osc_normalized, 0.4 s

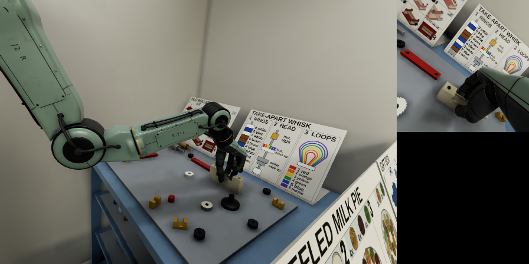R 670 -157 49, 0 0 -100, 100 -3 0, 18, tips 19 37 149, 31 73 150, 8 75 150, -13 49 71. Base. Camera 121 -541 370, 68 69 -25, 73 -68 13

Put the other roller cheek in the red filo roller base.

[-0.001, 0.003, 0.244, 0.000, 0.000, 0.000, 0.94, 0.000, 0.000, 0.000, -0.004, -0.007, -0.001, 0.000, 0.000, 0.000, 0.000, 0.006, -0.012, 0.000, 0.000, 0.000]
